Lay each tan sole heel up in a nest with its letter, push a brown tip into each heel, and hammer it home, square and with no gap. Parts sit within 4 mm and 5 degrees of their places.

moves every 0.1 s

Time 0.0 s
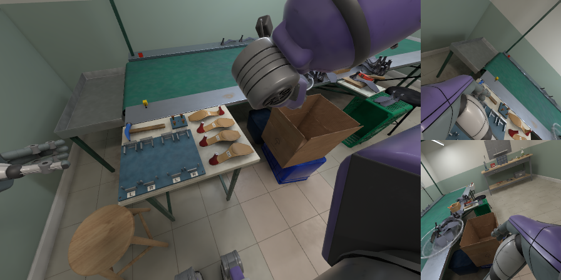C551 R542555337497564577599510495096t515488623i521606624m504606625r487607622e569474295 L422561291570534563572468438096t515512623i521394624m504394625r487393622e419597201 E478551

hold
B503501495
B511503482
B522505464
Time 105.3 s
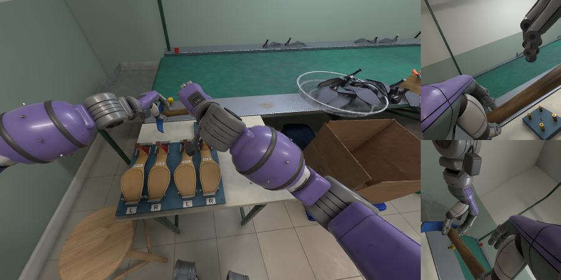C550 R485570346497571570441442556055t515511624i521582626m504582625r488583621e565579272 L456587359530590533495536407020t515472624i525438625m506437625r490457556e385551269 E510550

hold
hold
R500505505496502500500
R500511511491505499500
R499516515487506499500
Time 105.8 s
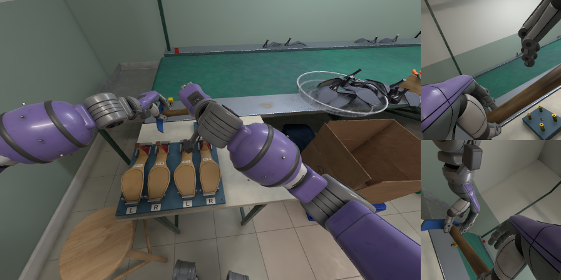C550 R485573348499576565443446562055t515511624i521582626m504582625r488583621e563579273 L456587359530590533495536407020t515472624i525438625m506437625r490457556e384551269 E510550

R498518517486506499500
R499521518486507498500
R500523517487506498500e485491510
R501523515491504499500 Lt505471489i496516494m500513494
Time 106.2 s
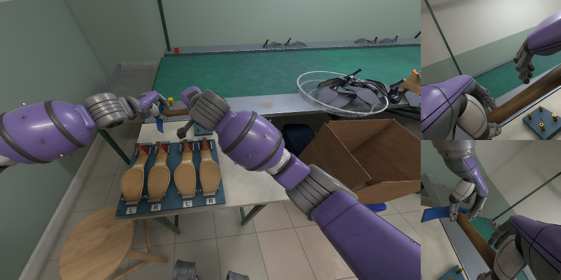C550 R485582355507587548448462577055t515511624i521582626m504582625r488583621e555575277 L456587359530590533495536407020t515472624i525438625m506437625r490457556e385551269 E510550

R502523513495503500500
R502521510498501500500
R502520509499500500500
R502519508
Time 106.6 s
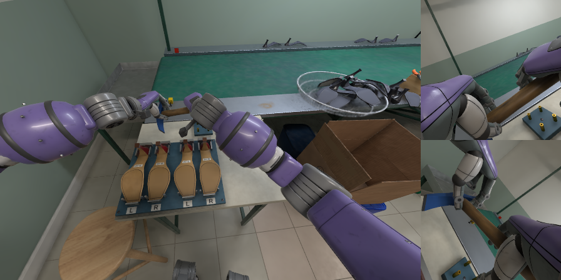C550 R486592360508590543450466580055t515512624i521582626m504582625r488583621e553576277 L456587359530590533495536407020t517472625i523438626m507438625r490457556e385551269 E510550

R502516507
R501509504
R500503501
hold
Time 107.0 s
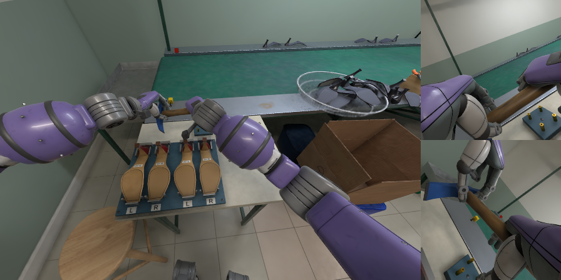C550 R486596362508590543450466580055t515512624i521582626m504582625r488583621e553577277 L456588359529590533495536407020t517472625i523438626m507438625r490457556e385551269 E510550

hold
Ri500501500 Lt502471489m498512495
Rt516506501i501510499m500505501r500501500
Rt542530493i502529494m500520502r499510500
Rt553553477i504548482m500545496r497532496
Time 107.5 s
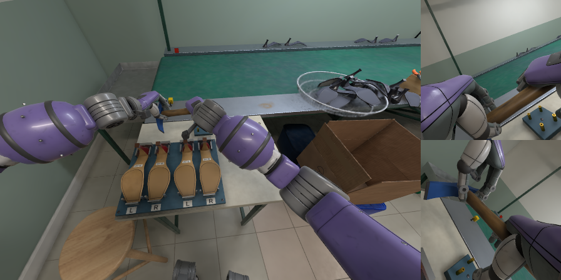C550 R486597362508590543450466580057t533519625i522594624m504589627r488585622e553577276 L456588359529590533495536407020t516472624i523438626m506438625r490457556e385551269 E510550

Rt537569460i505548474m500558481r496550485
Rt504566454i504531478m500548476r496545481
Rt485545468i502513489r498525485
Rt482523484i501504496m500506495r499510491
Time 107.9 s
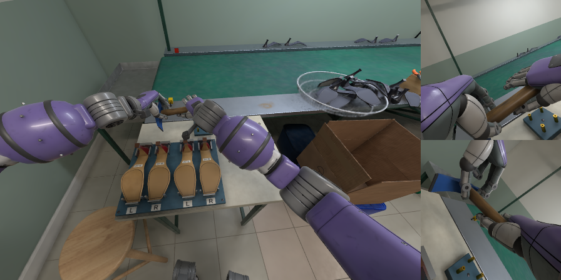C550 R486597362509590543449467580044t574587583i526642599m504650606r483638605e553577276 L456587359529589534495537407019t516471624i523436626m505438625r490457556e384551269 E510550

Rt490511494i499481514m500492507
Rt486501505i497429519m501446522r501478513 Lt500480492i498519493m500510496
Rt482489514i496402487m501401498r505422513 Lt500484494i498520492m500505498
Rt469480518i497422452m501404456r507399474
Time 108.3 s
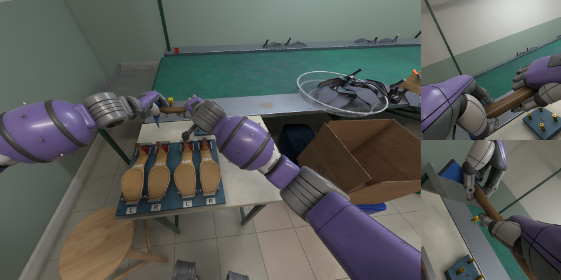C550 R486596362508589544449466579000t566586588i523576615m504595626r485611618e553577276 L456587359529590533495536407004t516462622i523441625m505447622r490457556e385551269 E510550

Rt469480514i498466449m501444442r505426445
Rt478488508r503473445 Lt502480492i498513495m500503499
Rt488493502i499501492
Rt494497500m500500494
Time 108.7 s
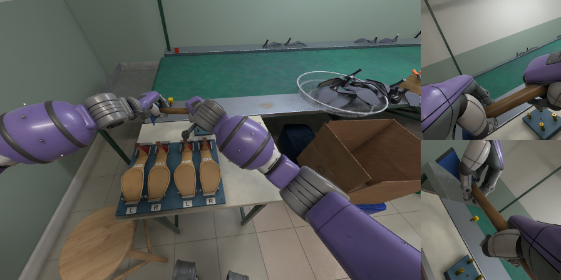C550 R486596362507590543450466579000t534567602i521541566m505539569r490537565e553577277 L456588359529590533495536407000t514461622i524445624m505448622r490457556e385551269 E510550

Rt497497499i500501496m500501495r500501493 L500499500t502486495i498511496m500502499
Rt498497499i500501496m500500498r500501493 Lt501496499i499504499m500501500
Rm500501498r500501493 Lt500501500i499500500m500500499
Rt499499499i500502496m500501498r500501492 Lt500501500i500499500m500499500
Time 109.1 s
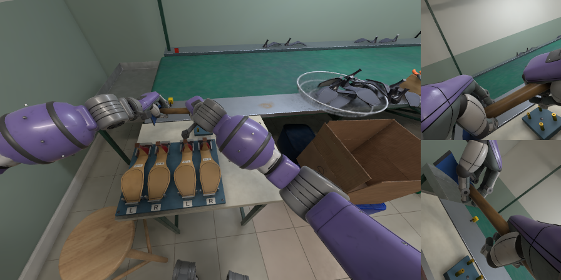C550 R486596362507590543450465580000t532562602i520541564m505539566r490537563e553577276 L456588359530590533495536407003t515463623i524444625m506448623r490457556e385552269 E510550

Rt500499499m500501497r500502493 Lt500501499i500498499m500498499
Rt501502498m500501497r501501494 Li500498499m500498499
Rt502503497r501501493 Lt500502499i500494500m500493500r500501501
Rt502503499i501503497r501502493 Lt500509500i501485501m500485501r500501505
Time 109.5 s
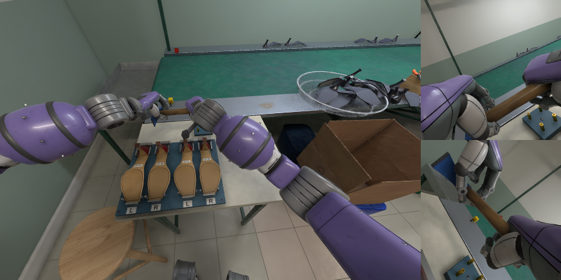C550 R486596362507590543450465580000t533562600i520541563m505540564r490537561e553577276 L456588359530590533495536407015t514470623i524440624m506441623r490457556e385552269 E510550

Rt501503498 Lt501517501i501479501m500480501r500501505
Rt500501500 Lt501520499i500481500m500476500r500501505
Lt501513500i499489500m500487501r500501505
Rt500502500i500503497m501500500 Lt500504500i499496500m501495501r500501504
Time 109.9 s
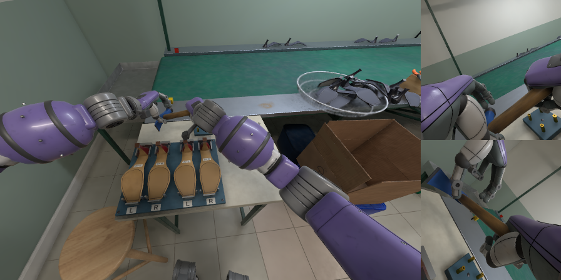C550 R486597362509590543450467580000t535563600i521541564m505541563r490538558e553577277 L456587359530589533495536407059t515491624i524418625m506416624r490459563e385551269 E510550

Rt500502500 Lt500498501r500501503
Rt500502501
Rt500503501 Lm500501500
Lr500500501
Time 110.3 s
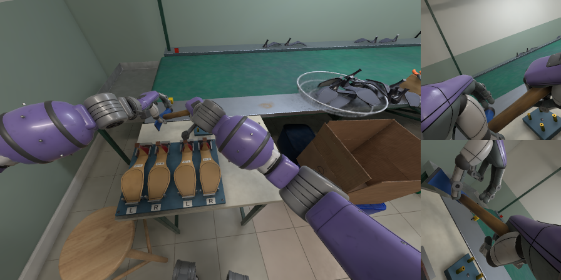C550 R486597362509590543449467580000t535563603i520542564m506541563r490538558e553577277 L456587359530590533495536407057t515489624i523417625m507417625r490460565e385551269 E510550

Rt500504499i501503496m500500501
Rm499500501r500501497
Rt499504498 L500498499
Rt499504498 L497490496
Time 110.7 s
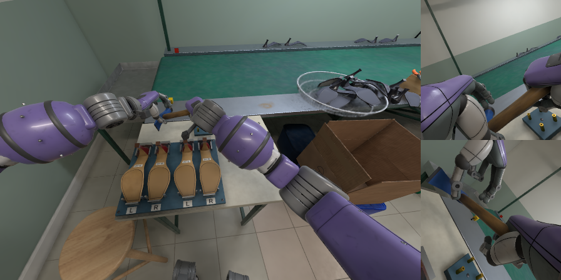C550 R486597362509590543449467580000t536564603i521542564m505541564r490538558e553577277 L456587359530590533495536407056t515489624i523417625m507418625r490460566e384551269 E510550

L492480492
Rt499504497 L484475489497502503500
Rt499505497i501503496r500501498 L476476489494504507500
L472484492492506510500
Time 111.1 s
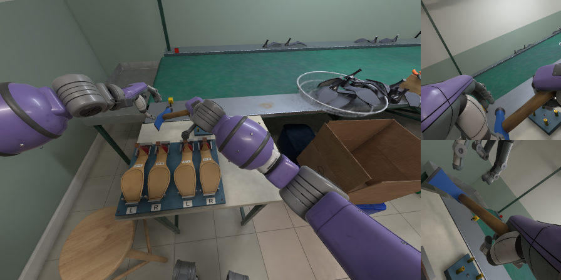C550 R486597362509590543449467580000t535565602i521542564m505541564r490538558e553577277 L448578354525593527489531405056t515489624i523417625m506418625r490460566e380542265 E510550

R501498499499500502500 L471494495490507512500
R508496493495499504500t499504497 L471500496489508512500
R515493487491498506500i500503496 L472502496489509511500
R520491482488497508500 L473503495490511510500
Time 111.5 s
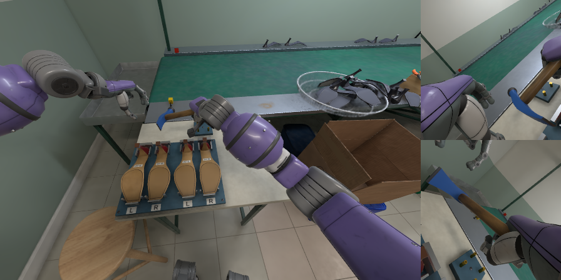C550 R490595358504594535449471581000t535566602i521542564m505541564r490538558e557577276 L435578352510599510473512404056t515489624i523417625m506418625r490460566e378537264 E510550

R522490480486497509500r500500498e528495497 L473504495490512509500
R524490479484496510500 L473505495490512509500
R525490479484496510500 L473506494490513508500
R525491479484496509500r500500499 L473508493491515506500
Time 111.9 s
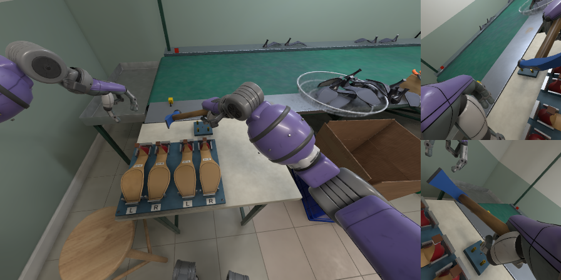C550 R500592348491599514448483584000t535566602i521542564m505541564r490538558e568575274 L423580349499600495455495411056t515489624i523417625m506418625r490460566e379536264 E510550

R524491479484496509500 L473510493492516504500
R524490479484496510500 L474512492493516502500
R524491479484497510500 L475514491494517501500
R525491479483497510500 L476516490496518499500
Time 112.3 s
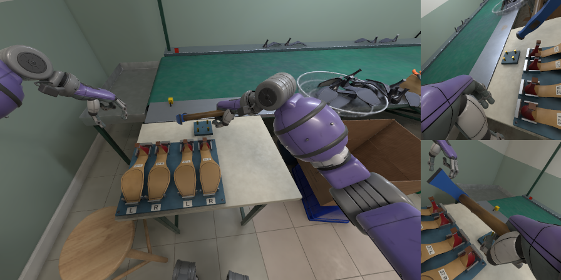C550 R510588338479597491445496583000t535566602i521542564m505541564r490538558e577573271 L412586345494599486435486426056t515489624i523417625m506418625r490460566e379537264 E510550

R524492480484496509500 L478517489499517497500
R524492480484496509500t499503498 L479519488502517496500
R524492479484496510500 L481521486504517496500
R524492479484496510500r500499500 L484523486506516495500
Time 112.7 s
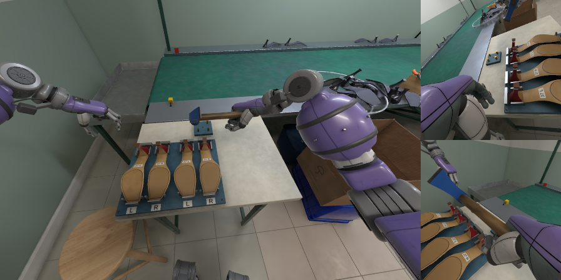C550 R520585328468589468440507580000t535566602i521542564m505541564r490538558e584572268 L403594340498600490418493444056t515489624i523417625m506418625r490460566e378537262 E510550

R523493480485496509500 L487523486508514494500
R521494482486497508500 L488524485511513494500
R516495486489498506500 L491524485513511495500
R509496493494499504500t498502498 L493521488511509496500
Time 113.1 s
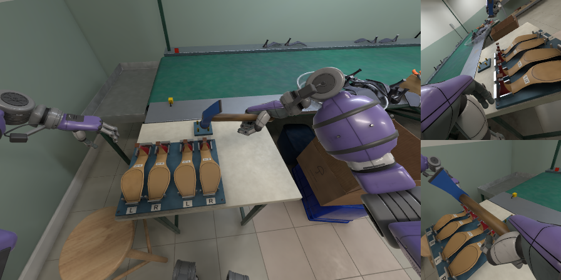C550 R527582321462579452436515575000t535566602i521542564m505541564r490537558e588572265 L399604335505600506409508459056t515489624i523417625m506418625r490460566e376535256 E510550

R503498498 L495517490509507497500
Rr500501500 L497510494506504498500
Ri501503495 L499503498
hold
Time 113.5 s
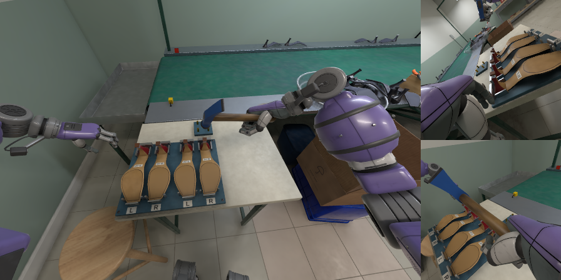C550 R527582320462578451436516575000t534566601i521542564m505541564r490538558e588572264 L398608333508599513407513465056t515489624i523417625m506418625r490460566e375534255 E510550

Rt499502499
hold
R501501500498499502500
R501513502495502500500r500500501
R490568513485515490500t500502499
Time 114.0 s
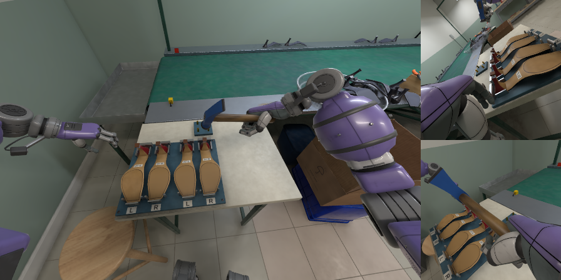C550 R528584321462577448436519575000t534565601i521542564m505541564r490538559e588572265 L398608333508599513407512465056t515489624i523417625m506418625r490460566e375534255 E510550

R481613520478526482500
R494535505493508495500r500500499
R513426487515484513500i500502495
R510457493510492507500
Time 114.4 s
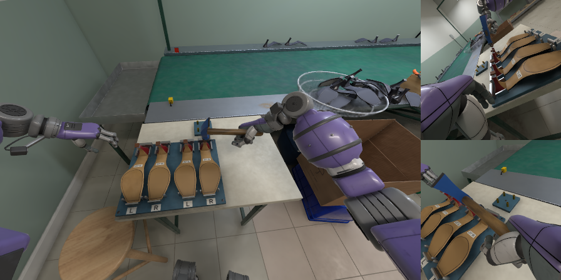C550 R526595322461574445444529578000t535565601i521543564m505541564r490538559e585574264 L398608333508599513407512465056t515489624i523417625m506418625r490460566e375534254 E510550

R488567511488516489500t499502499e482511503
R490554508490511492500
R510441490512486510500
R512441489512487510500t499502500
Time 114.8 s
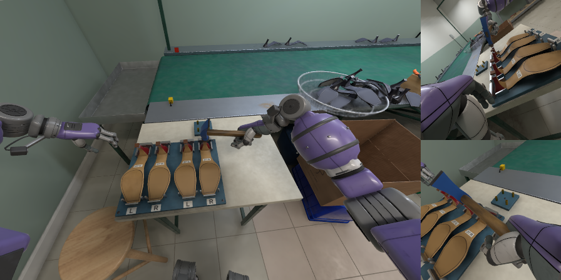C550 R526597323461574445446531578000t536565602i521543564m505541564r490538559e585574264 L398608333508599512407512465056t515489624i523417625m506418625r490460566e375534254 E510550

R492548507491512492500
R488566511487514490500
R506461494508491507500
R514430488514485512500t499502498i500501496m501499499
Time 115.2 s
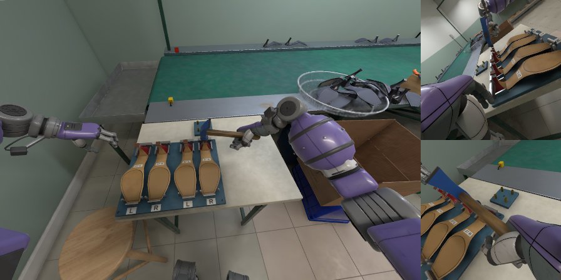C550 R525600323461573444448533579000t535565603i521543564m505541564r490538559e584575264 L398608333508599512407512465056t515489624i523417625m506418625r490460566e375534254 E510550

R497524503496506496500
R486574512486516488500
R501486498503496503500
R518405484519479517500m499501500e528478498
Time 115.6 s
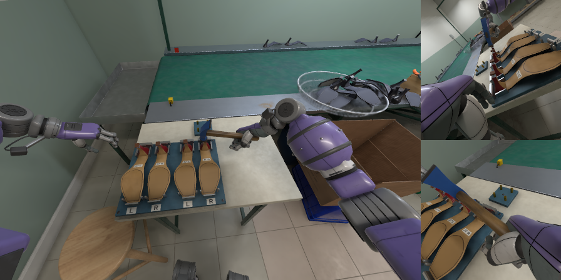C550 R525602323461573444450534579000t535565602i521542564m506540564r490538559e583576264 L398608333508599512407512465056t515489624i523417625m506418625r490460566e375534254 E510550

R516422484516483514500
R505473493t499503498
R499498500
Ri500501495
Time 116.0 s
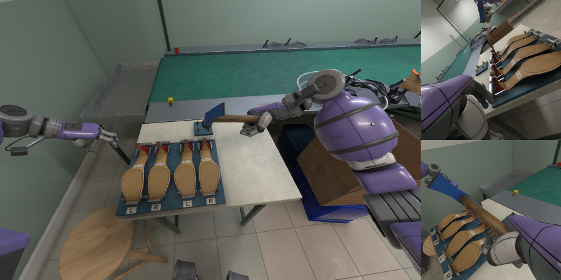C550 R528583320461576448435517574000t535565602i521542564m505541564r490538558e589571264 L398608333508599513407512465056t515489624i523417625m506418625r490460566e375534254 E510550

R500498499500499501500
hold
R500499501t499503498
hold
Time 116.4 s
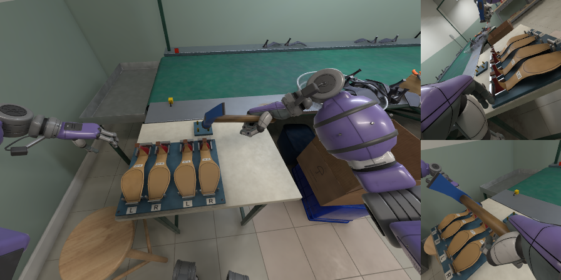C550 R528583320462576448435518574000t535565602i521542564m505541564r490538558e588571265 L398608333508599513407512465056t515489624i523417625m506418625r490460566e375534255 E510550

hold
hold
R501501498495500502500t500504498i500501494
R499513499488503500500
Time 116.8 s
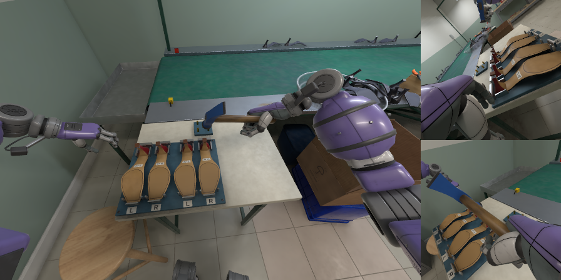C550 R528584320461573444435521573000t535565602i521542564m505541564r490538558e588571265 L398608333508599513407512465056t515489624i523417625m506418625r490460566e375534255 E510550

R488567511480516489500
R478611520477526480500
R493535505494508494500
R514425486515484515500
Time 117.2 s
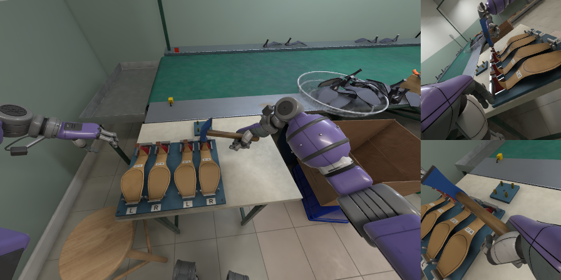C550 R525602322460567438450541576000t536566601i520542564m505541564r490538559e581576266 L398608333508599513407512465056t515489624i523417625m506418625r490460566e375534254 E510550

R511458492509492507500t499502499m501499500
R488566512489515487500
R490552508491510492500
R510441489511486512500t499502499i501502496m500500499e520488497
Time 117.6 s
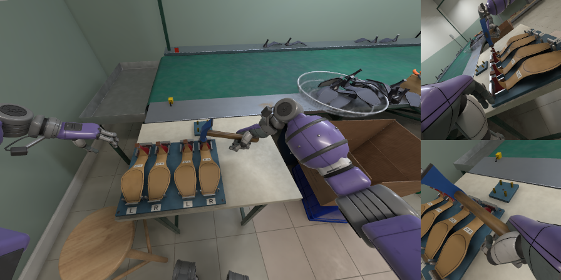C550 R524604322460567437451542576000t535566602i520542564m506540564r490538559e580576265 L398608333508599512407512465056t515489624i523417625m506418625r490460566e375534254 E510550

R513443489511488510500
R491549508492512491500t498502498
R487565512488514489500
R507460494507491508500
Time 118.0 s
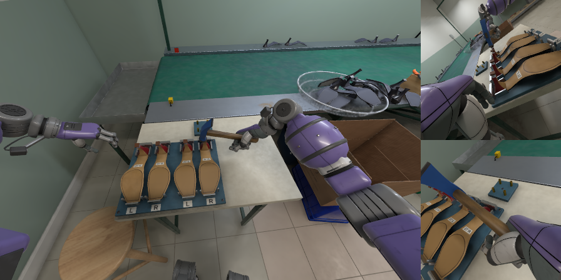C550 R524607323460566437453545576000t535566601i521542563m506540564r490538559e580576266 L398608333508599513407512465056t515489624i523417625m506418625r490460566e375534254 E510550

R515431487514485513500m500501500
R496524502497506495500
R486574512487516487500i500501496
R501489498502496503500
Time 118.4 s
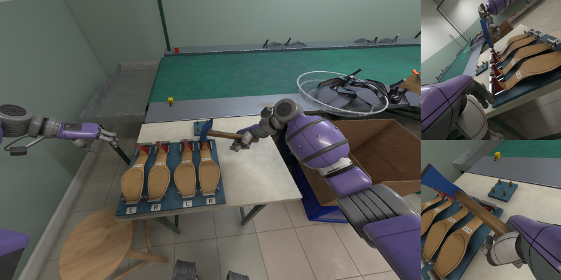C550 R523609323459566437455546577000t534565601i521542564m506541564r490538559e580576266 L398608333508599513407512465056t515489624i523417625m506418625r490460566e375534254 E510550

R515425486514483514500e523484497
R502499499500501500500t499502499e503497500
R485578513486518486500t499503499m500499500
R496514502497502499500
